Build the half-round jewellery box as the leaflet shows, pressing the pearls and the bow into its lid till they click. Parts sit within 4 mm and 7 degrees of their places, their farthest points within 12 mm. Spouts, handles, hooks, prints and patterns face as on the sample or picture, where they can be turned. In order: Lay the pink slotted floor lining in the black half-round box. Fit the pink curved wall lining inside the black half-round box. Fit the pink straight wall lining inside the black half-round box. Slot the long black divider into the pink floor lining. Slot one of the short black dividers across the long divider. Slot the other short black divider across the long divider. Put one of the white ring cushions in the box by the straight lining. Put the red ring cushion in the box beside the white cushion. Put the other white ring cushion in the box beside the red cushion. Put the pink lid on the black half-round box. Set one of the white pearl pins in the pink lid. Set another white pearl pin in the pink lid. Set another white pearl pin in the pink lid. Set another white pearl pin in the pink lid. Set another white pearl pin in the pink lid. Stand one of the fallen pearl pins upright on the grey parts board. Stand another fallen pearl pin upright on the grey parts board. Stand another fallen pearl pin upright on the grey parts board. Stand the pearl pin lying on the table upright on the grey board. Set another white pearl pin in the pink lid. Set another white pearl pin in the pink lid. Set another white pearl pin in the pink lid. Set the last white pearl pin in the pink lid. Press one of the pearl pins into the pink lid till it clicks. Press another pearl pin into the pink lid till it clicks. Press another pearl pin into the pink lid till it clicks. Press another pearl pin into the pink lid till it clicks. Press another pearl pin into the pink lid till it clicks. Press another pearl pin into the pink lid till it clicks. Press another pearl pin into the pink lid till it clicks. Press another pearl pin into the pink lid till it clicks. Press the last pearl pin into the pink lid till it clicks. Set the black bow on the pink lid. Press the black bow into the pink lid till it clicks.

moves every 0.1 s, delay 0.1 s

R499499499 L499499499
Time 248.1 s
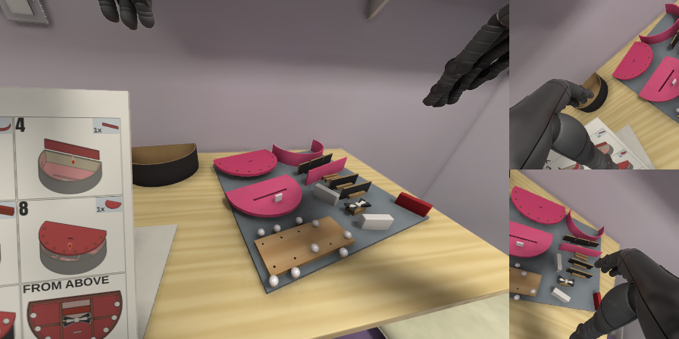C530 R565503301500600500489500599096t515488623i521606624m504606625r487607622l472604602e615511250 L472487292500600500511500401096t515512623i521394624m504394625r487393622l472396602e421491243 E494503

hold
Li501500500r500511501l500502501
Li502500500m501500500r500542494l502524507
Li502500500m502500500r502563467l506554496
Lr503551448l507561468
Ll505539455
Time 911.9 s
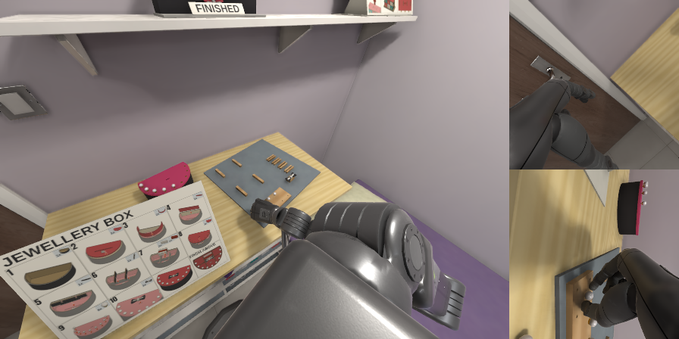C544 R510648345511573568401502514008t515531625i515563626m506543574r490540566l479539559e596608271 L316586270501600499535499407096t515513623i523396625m506394626r490460566l479461559e379556199 E453543

Rt500509497i501491497m500500497r500500497
Rt501506498i501493498m500500497l500500497
Rm500500497r500500497
Rm500500497r500500497l501500498
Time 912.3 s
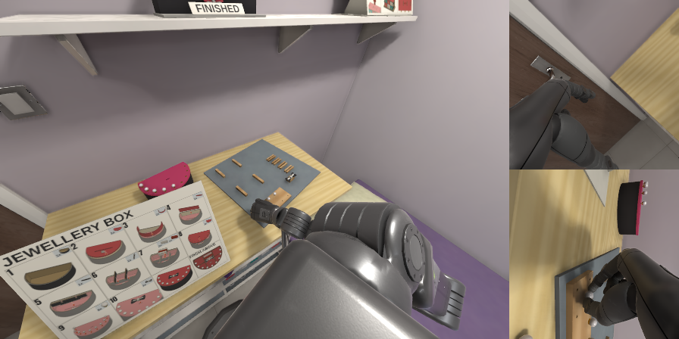C544 R510648345511573568401502514002t515535624i516559625m506543572r490540563l479540557e596608271 L316586270501600499535499407096t515513623i523396625m506394626r490460566l479461559e379556199 E453543

Rt500506499m500500497l501501498
Ri500495499m500500497r500500497l500501498
hold
Rm500500497r500501498l500500498
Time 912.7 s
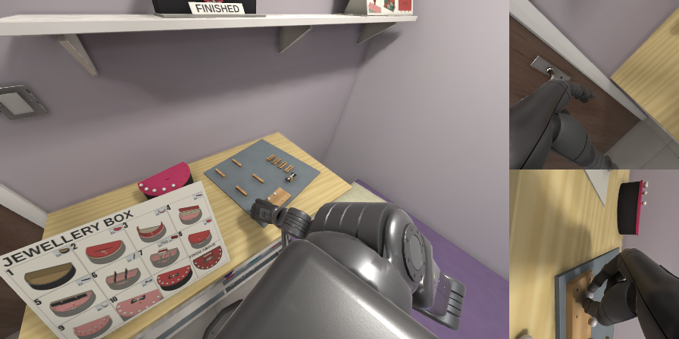C544 R510648345511573568401502514002t515534624i516558625m506544568r490540560l479540555e596608271 L316586270501600499535499407096t515513623i523396625m506394626r490460566l479461559e379556199 E453543

hold
Rt501504499i501495499m500501498l500501499
R500497501t500503499i500496499m500501500r500501500
R500492501i500497499m500500501r500501501l500500501
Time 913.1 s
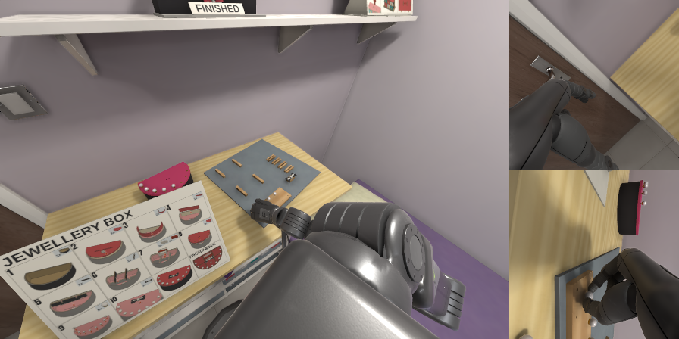C544 R510648345511573568401502514002t515534624i516559626m506544565r490541558l478541553e596608271 L316586270501600499535499407096t515513623i523396625m506394626r490460566l479461559e379556199 E453543

R501489502495500501500t500503499m500499503r500500502l501499502
R501490504489500502500t500502499i500498499m500499503r500500502l501499502
R501493506484500502500t500502500m500500503r500499502l500499502
R501495507482499502500t500503499i500497499
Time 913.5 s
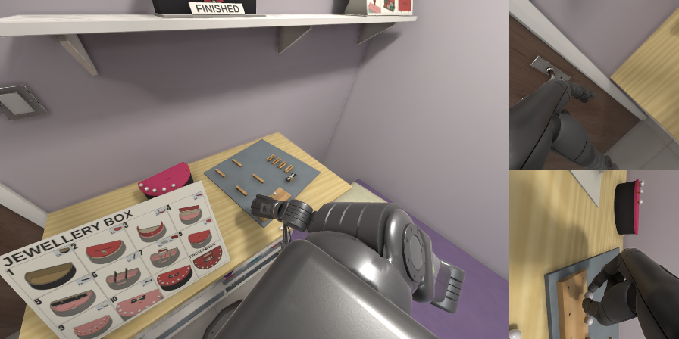C544 R510644345509579560401501514003t515534624i516559625m506543568r490541560l479540555e598605278 L316586270501600499535499407096t515513623i523396625m506394626r490460566l479461559e379556199 E453543

R501496508480499502500t500507498i501494498m500501500e508480541
R501496508480500503500m500500498r499501498l500501498e505479539
R500496507480500503500i501493498m500500497l501501498e503479536
R500497506480499502500m500500497r500501497l501501498e502478534
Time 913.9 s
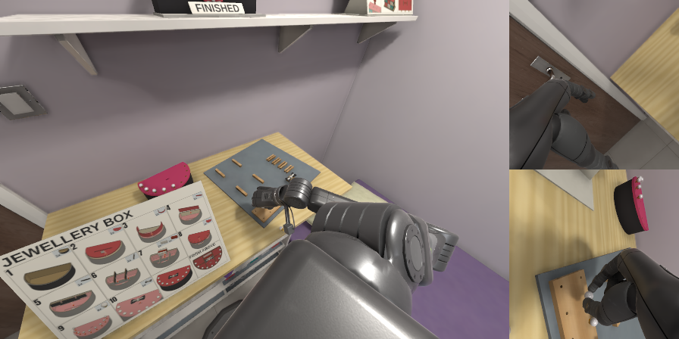C544 R510643347506593537401502513002t515534624i516558625m506544568r490541560l478540555e601597294 L316585270501600499535499407096t515513623i523396625m506394626r490460566l479461559e379556199 E453543

R500497507480499502500m500500497r500501498l500501498e499481531
R501497508480499503500t501507498r500501498
R501497507479500503500
R500497507480500502500
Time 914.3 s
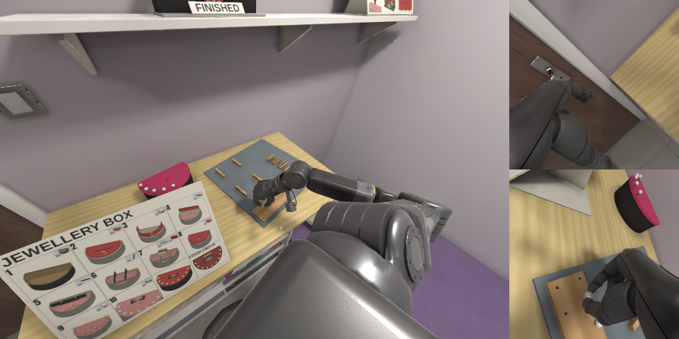C544 R511643349503600509401502511002t515534624i516558625m507544565r490542558l478541552e601589306 L316585270501600499535499407096t515513623i523396625m506394626r490460566l479461559e379556199 E453543

R500499507480499502500t501505499i501495499
R500500507480499503500t500504499i500497499m500500501r500500501l501499501
R500500506480499503500m500500502r500499502l501499502
R501499506480499503500t500504499
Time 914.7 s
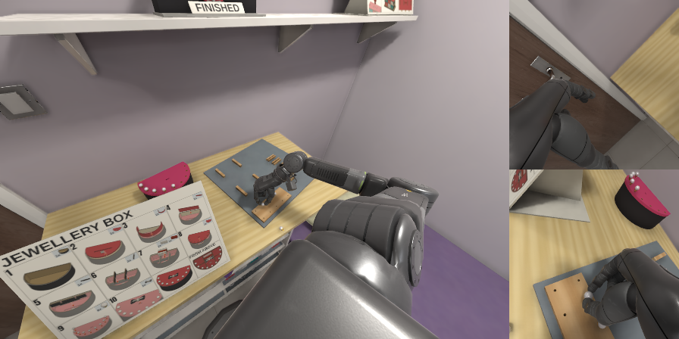C544 R511643351500598481400502509002t515534624i516559625m507544565r490542558l478541553e598586316 L316585270501600499536499407096t515513623i523396625m506394626r490460566l479461559e379556199 E453543

R501499507480500503500m500500502r500499502
R500500507480500502500
R500501506480499502500
R501501506481499502500
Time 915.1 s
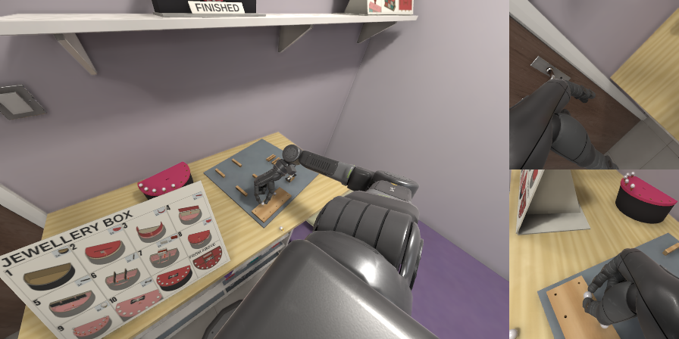C544 R511643353498589454400501508002t515535624i516558625m507544567r490541560l479540554e591587323 L316585270501600499536499407096t515513623i523396625m506394626r490460566l479461559e379556199 E453543

R501501506481500502500
R500501506482500502500
R500503504486499502500
R500504501492499501500
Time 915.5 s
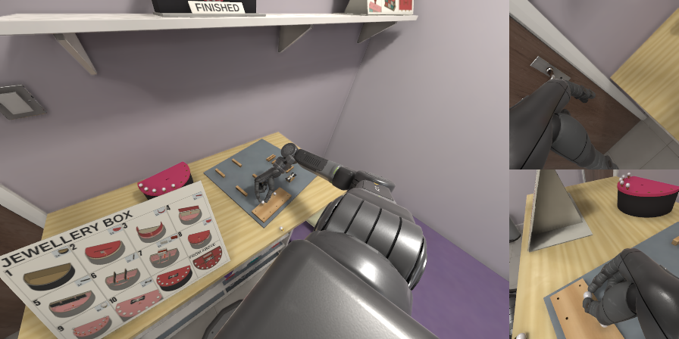C544 R511643355495574432400500507002t515535624i516558625m507544567r490541560l479540554e583592327 L316585270501600499536499407096t515513623i523396625m506394626r490460566l479461559e379556199 E453543

R500504499
R500502499499500500500
hold
hold
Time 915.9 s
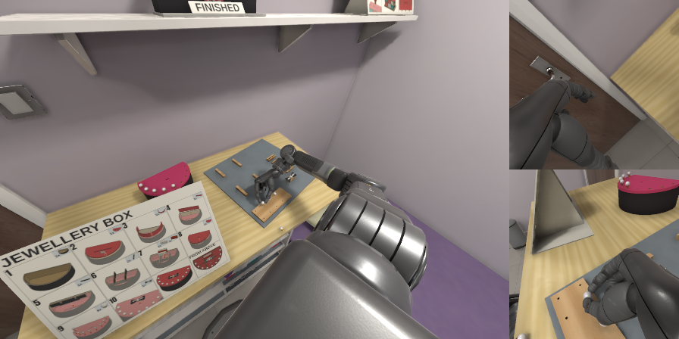C544 R511644355496570428400500506002t515535624i516558625m507544567r490541560l479540554e579595328 L316585270501600499536499407096t515513623i523396625m506394626r490460566l479461559e379556199 E453543

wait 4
R501498499
hold
hold
hold
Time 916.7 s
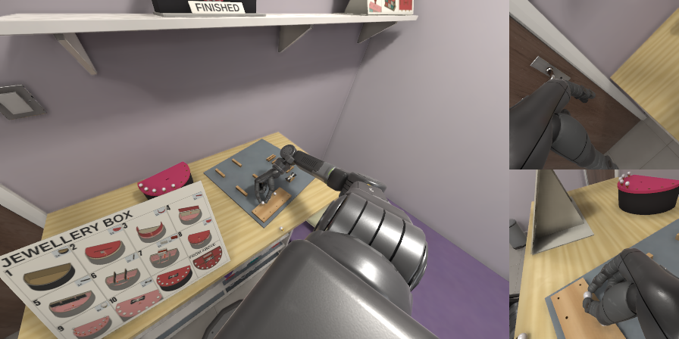C544 R511644355496570429400500506002t515535624i516558625m507544567r490541560l479540554e579595328 L316585270501600499535499407096t515513623i523396625m506394626r490460566l479461559e379556199 E453543

hold
hold
hold
hold
hold
R500499499
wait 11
R499500499500500494500
R498502498499500490500
R498502499499500492500
R499502499
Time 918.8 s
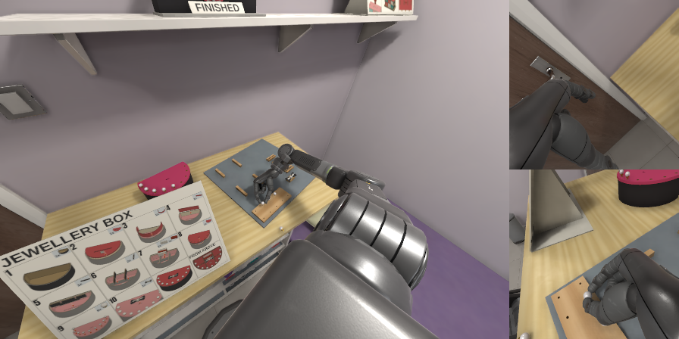C544 R510645355502569428401509506002t515535624i516558625m507544567r490541560l479540554e578594330 L316585270501600499536499407096t515513623i523396625m506394626r490460566l479461559e379556199 E453543

hold
R501501499
hold
R500501499
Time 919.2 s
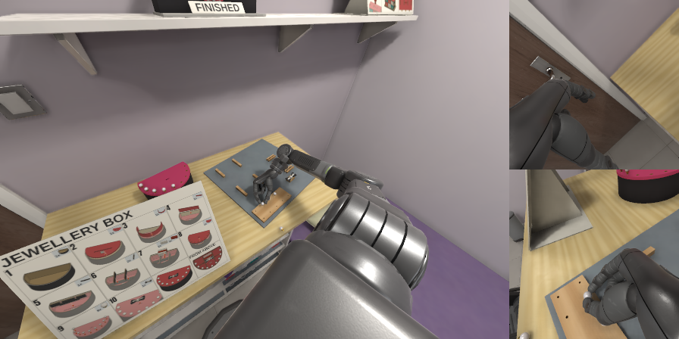C544 R510646355502569428401510506002t515535624i516558625m507544567r490541560l479540554e578594330 L316585270501600499535499407096t515513623i523396625m506394626r490460566l479461559e379556199 E453543

R500500499
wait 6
R500500500
R500501500
R500501500
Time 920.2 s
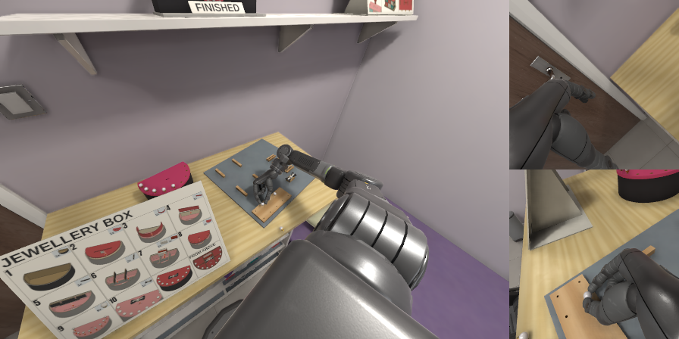C544 R510646355502569428401510506002t515535624i516558625m507544567r490541560l479540554e577595330 L316585270501600499535499407096t515513623i523396625m506394626r490460566l479461559e379556199 E453543

R500501499
hold
hold
R501499500
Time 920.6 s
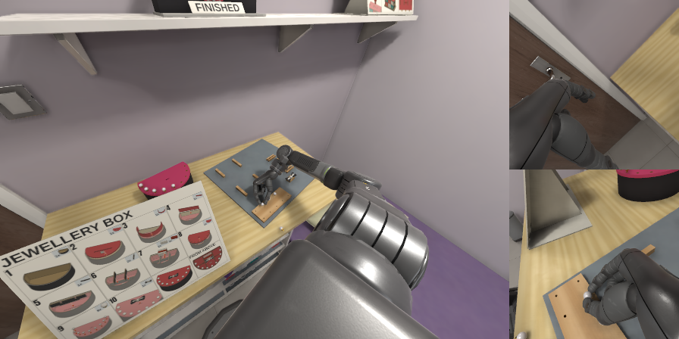C544 R510647355502569428401510506002t515535624i516558625m507544567r490541560l479540554e577595330 L316585270501600499535499407096t515513623i523396625m506394626r490460566l479461559e379556199 E453543

hold
hold
R500499499
hold
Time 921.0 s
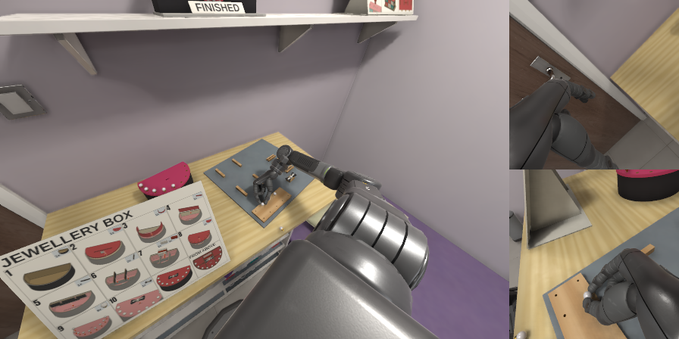C544 R510647355502569428401510506001t515535624i516558625m507544567r490541560l479540554e577595330 L316585270501600499535499407096t515513623i523396625m506394626r490460566l479461559e379556199 E453543

hold
hold
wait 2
Rt501503499l500500501
hold
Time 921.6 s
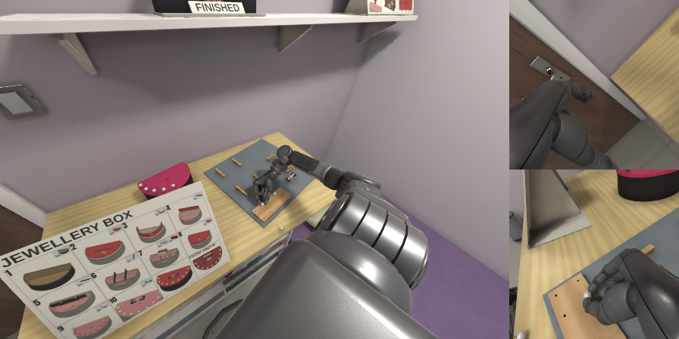C544 R510647355502569428401510506002t515535624i516558625m507544567r490541560l479540554e577595330 L316585270501600499535499407096t515513623i523396625m506394626r490460566l479461559e379556199 E453543

hold
hold
hold
hold
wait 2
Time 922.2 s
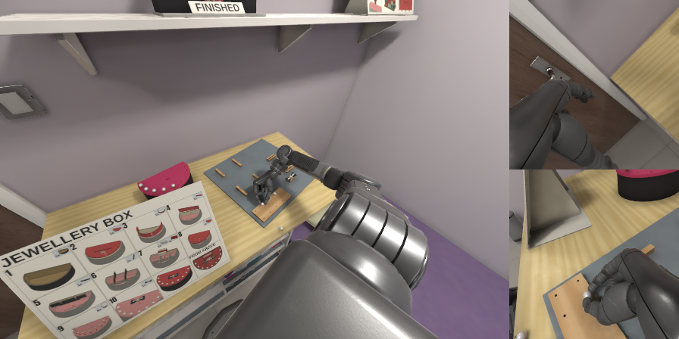C544 R510647355502569428401510506001t515535624i516558625m507544567r490541560l478540555e577595330 L316585270501600499535499407096t515513623i523396625m506394626r490460566l479461559e379556199 E453543

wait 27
Rt500501500i500498500
Rt500501500i500499500
Rt500499500i500501500
Rt500498500i500502500
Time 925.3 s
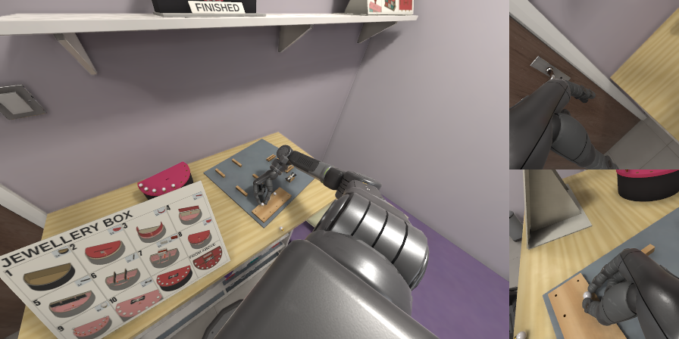C544 R510647355502569428401510506002t515534624i516559625m507544567r490541560l478540555e577595330 L316585270501600499535499407096t515513623i523396625m506394626r490460566l479461559e379556199 E453543

Rt500497500i500503500
hold
Ri499503500m500500502r500500502l500500502
Rt500499500r500499503l501499503
Rt500499500m500501503
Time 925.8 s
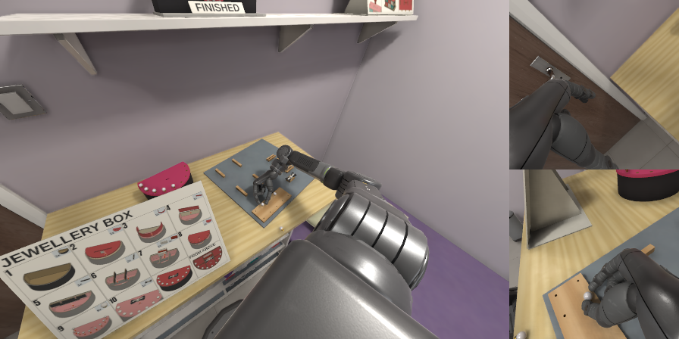C544 R510647355502569428401510506007t515531624i516562625m507544568r490541561l478540555e577595330 L316585270501600499535499407096t515513623i523396625m506394626r490460566l479461559e379556199 E453543

Ri500501500m500500502r500499503l501499502
R500497500m500500502r500500502
R500494501t500499500m499500502r500500502l500500501
R501489502501499500500m499500502l500500501
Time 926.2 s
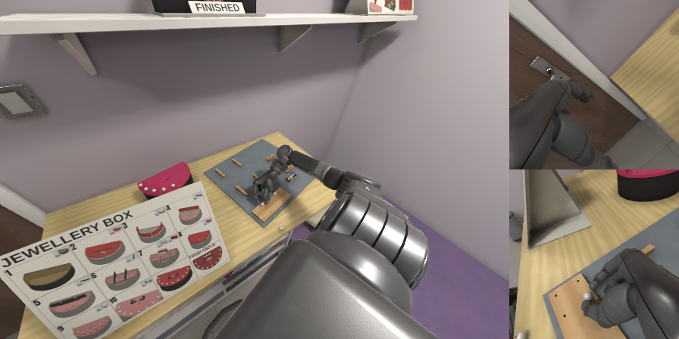C544 R510646355502569428401510506009t515530624i515564625m507544572r490540565l479539559e577595330 L316585270501600499535499407096t515513623i523396625m506394626r490460566l479461559e379556199 E453543

R501485502502497500500
R504485497503493501500m500500502
R507490488505488502500
R511495481507485502500m500499501
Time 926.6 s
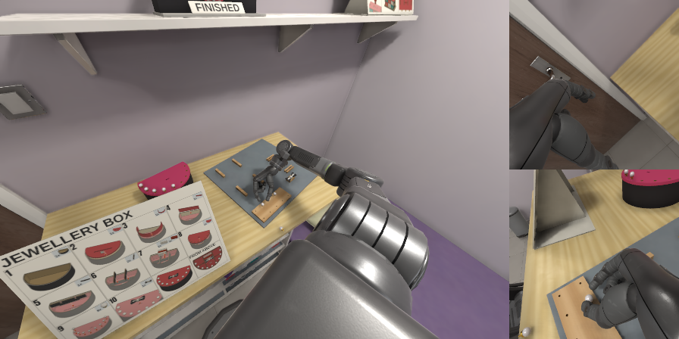C544 R512642355507571430400509500009t515530624i515564625m506544573r490540566l479539559e578593331 L316585270501600499535499407096t515513623i523396625m506394626r490460566l479461559e379556199 E453543

R512497478507483502500
R512497478507483503500
R512498477507483504500
R512498478506483504500
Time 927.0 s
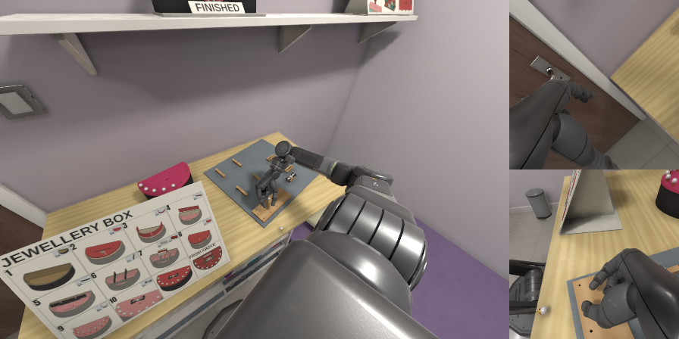C544 R517641347519579441403506477009t515530624i515564625m506543574r490540566l479539559e582589330 L316585270501600499535499407096t515513623i523396625m506394626r490460566l479461559e379556199 E453543

R512497478506483504500
R512497478506483504500
R513497477506483505500
R513498477505483505500
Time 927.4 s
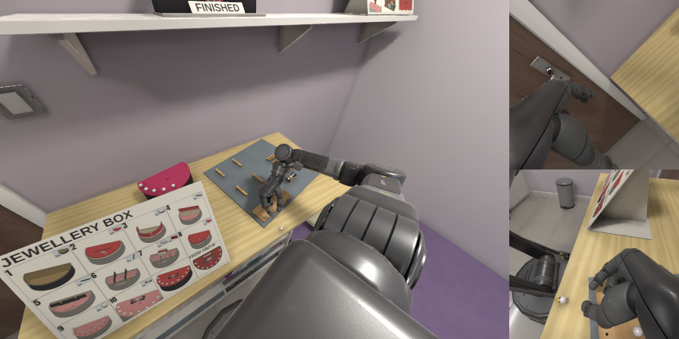C544 R522641339527585454411504455009t515530624i515564625m506543574r490540566l479539559e587585328 L316585270501600499535499407096t515513623i523396625m506394626r490460566l479461559e379556199 E453543

R513498478505483505500e511487496
R512501480504484505500e509490496
R510508483503487505500
R506513488502491504500
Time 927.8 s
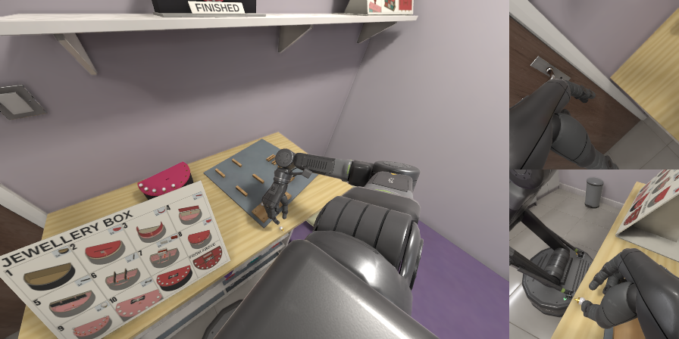C544 R527642331529590467423501436009t515530624i515564625m506543574r490540566l479539559e592581326 L316585270501600499535499407096t515513623i523396625m506394626r490460566l479461559e379556199 E453543

R503513494
R501509498
R500504500
R500501500
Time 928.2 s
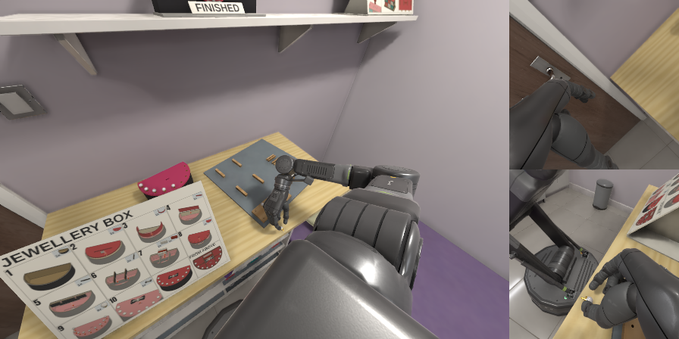C544 R528647329529591469427500432009t515530624i515564625m506543574r490540566l479539559e592583325 L316585270501600499535499407096t515513623i523396625m506394626r490460566l479461559e379556199 E453543

hold
R500500499
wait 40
R500502499
R500505499
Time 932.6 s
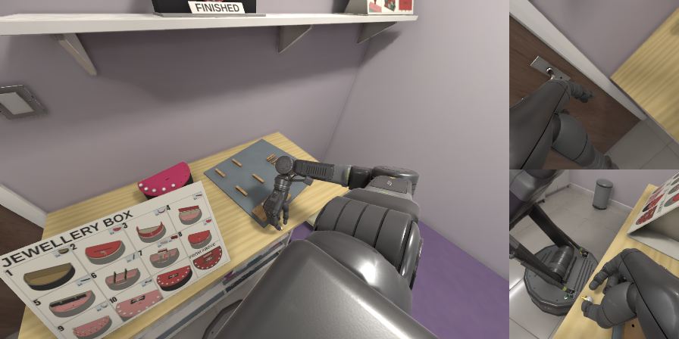C544 R528647329529591469427500432009t515530624i515564625m506543574r490540566l479539559e592583325 L316585270501600499535499407096t515513623i523396625m506394626r490460566l479461559e379556199 E453543

R499508499
R499508500
R500508500
R500506500
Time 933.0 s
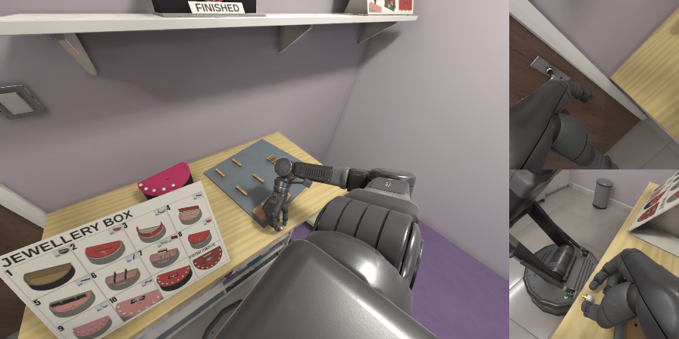C544 R528650329529591469427500432009t515530624i515564625m506543574r490540566l479539559e591585324 L316585270501600499535499407096t515513623i523396625m506394626r490460566l479461559e379556199 E453543

R500503499
hold
hold
hold
hold
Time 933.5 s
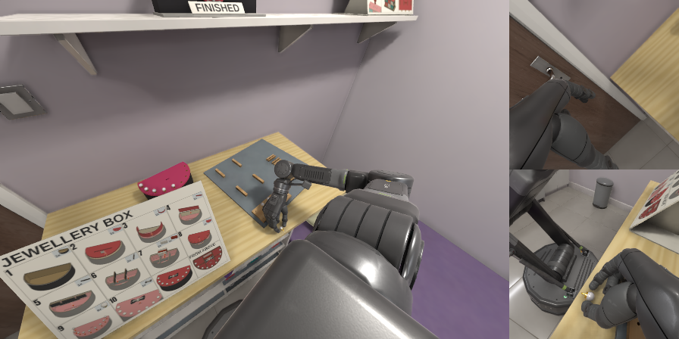C544 R528652329529591469427500432009t515530624i515564625m506543574r490540566l479539559e591586324 L316585270501600499535499407096t515513623i523396625m506394626r490460566l479461559e379556199 E453543

hold
hold
hold
R501500500
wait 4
Rt500501500i500498500
Rt500504500i500496500
hold
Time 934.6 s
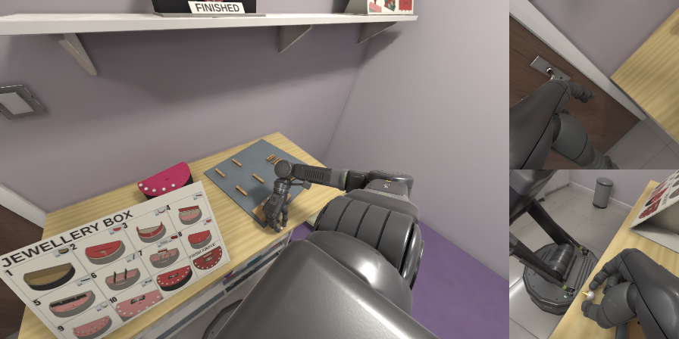C544 R528652329529591469427500432008t515530624i515563625m506543574r490540566l479539559e591586324 L316585270501600499535499407096t515513623i523396625m506394626r490460566l479461559e379556199 E453543

Ri500496499
Rt500499500i500499500
Rt500501500i500498500
Rt501505499i501494499m500500498r500500499l500500499
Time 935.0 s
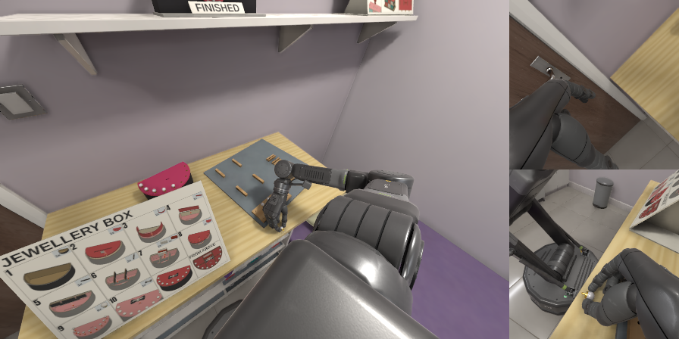C544 R528652329529591469427500432004t515533624i516560625m506543574r490540566l479539559e591586324 L316585270501600499535499407096t515513623i523396625m506394626r490460566l479461559e379556199 E453543

Rt500507498i501492497m500500497r500500497l501500497
Rt500507498i501493498m500500497
Ri501495498m500500497r500500497
Rt501508498i501494498m500500497r500500497l500500498
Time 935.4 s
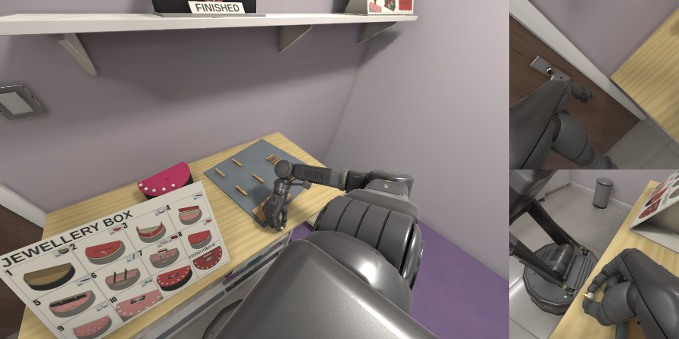C544 R528652329529591469427500432002t515534624i516557625m506543571r490540563l479539557e591586324 L316585270501600499535499407096t515513623i523396625m506394626r490460566l479461559e379556199 E453543

Rm500500497l500500498
Rm500500497r500500497l500500498
Rm500500497r500500497l500501498
Rm500500497l500501498
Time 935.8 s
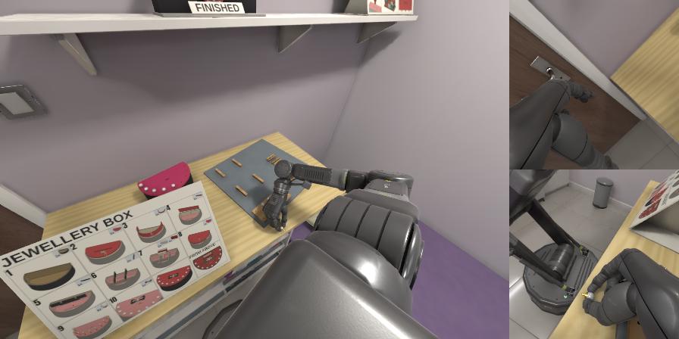C544 R528652329529591469427500432002t515534624i516557625m506544567r490540560l479539554e591586324 L316585270501600499535499407096t515513623i523396625m506394626r490460566l479461559e379556199 E453543

hold
Rt502507498i501495498m500501498r500501499l500501499
Ri501495499l500501499
Rr499502500
Rt501508498i500493498r499502499
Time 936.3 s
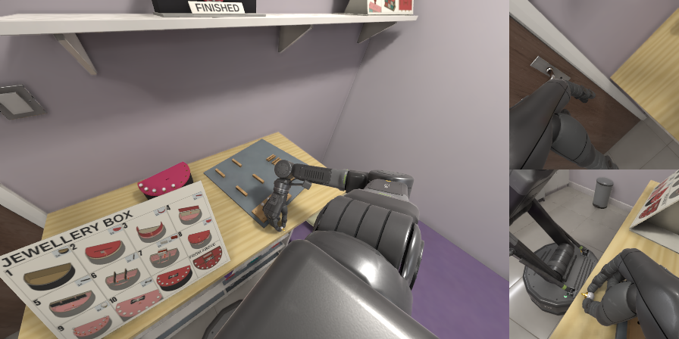C544 R528652329529591469427500432002t515534624i516558625m506545564r490541558l478541552e591586324 L316585270501600499535499407096t515513623i523396625m506394626r490460566l479461559e379556199 E453543

Rt501506498i501494498
Ri501495498
Rt501504499i501496499m500500501r500500501l500500501
Rt501503499i500498499m500499502r500499502
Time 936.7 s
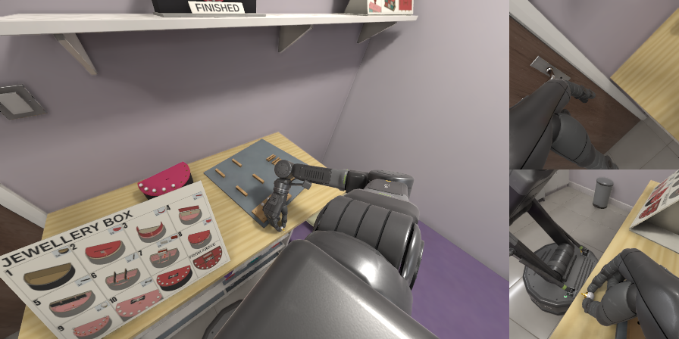C544 R528652329529591469427500432002t515534624i516558625m506545564r490542557l478541552e591586324 L316585270501600499535499407096t515513623i523396625m506394626r490460566l479461559e379556199 E453543

Rt501506499i500494499
Rm500500501
Rt501507498i501493498m500501499r500501499
Rt501505498i501495498
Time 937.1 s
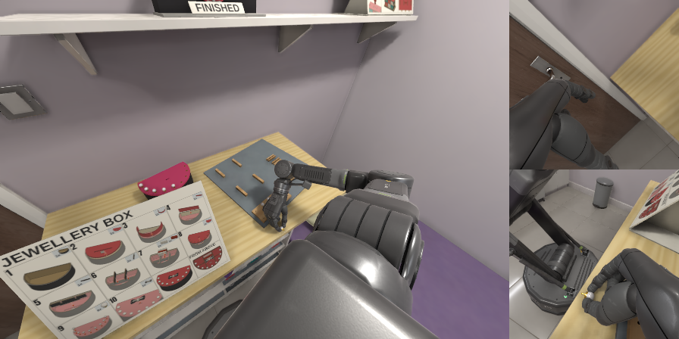C544 R528652329529591469427500432002t516534624i516558626m506544566r490541559l478541553e591586324 L316585270501600499535499407096t515513623i523396625m506394626r490460566l479461559e379556199 E453543

Rt500504499i500496499m500500501
Rt500503499i500498499r500499501l501499501
Rm500499503r500499502l501499502
Rt500502499i500498499r500499503
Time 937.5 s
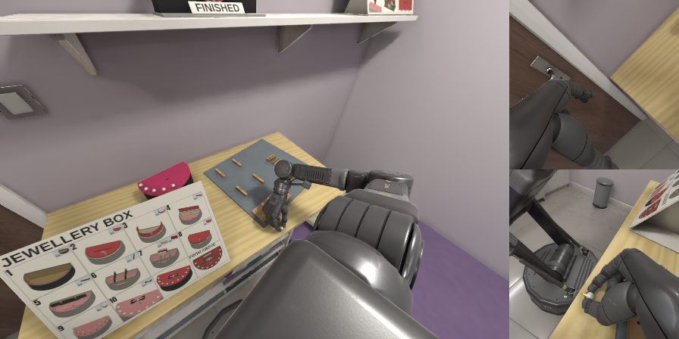C544 R528652329529591469427500432003t516534624i516558625m506544566r490542559l478541553e591586324 L316585270501600499535499407096t515513623i523396625m506394626r490460566l479461559e379556199 E453543

Rt500502500i500499500m500500503l500499502
Rt500504499i500497499m500500502r500500502
Rt501508498i501493498m500500499r500500499l501500500
Rt501506498i501494498m500500497r500501498l501501498
